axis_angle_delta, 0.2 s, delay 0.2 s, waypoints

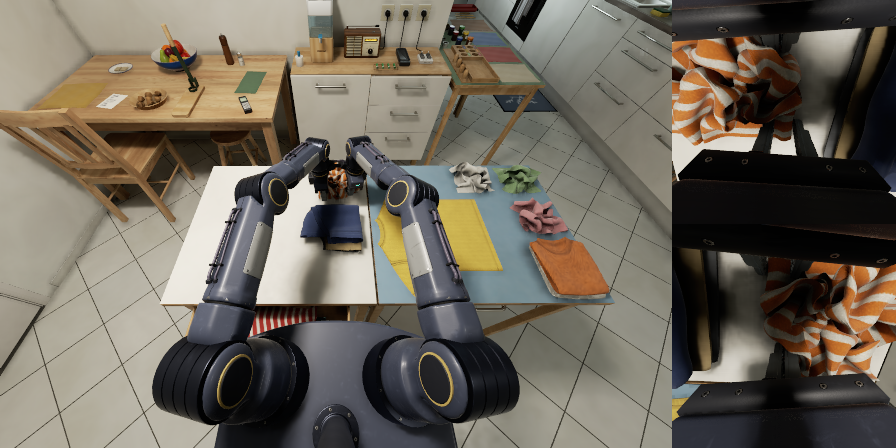R 692 -58 834, 4 7 -100, 98 18 5, 1. L 677 45 834, 1 -7 -100, -100 -1 -1, 27. Base. Head 0 56. Camera 45 0 1571, 56 0 -83, 0 -100 0

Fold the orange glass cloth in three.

right position: 0.0 0.0 -0.4; rotation: 0.83 0.54 0.15 0.4; gripper: 0.0
left position: 0.1 0.0 -0.3; rotation: -0.18 0.98 -0.07 0.5; gripper: 2.3
base: 0.0 0.1 0.0
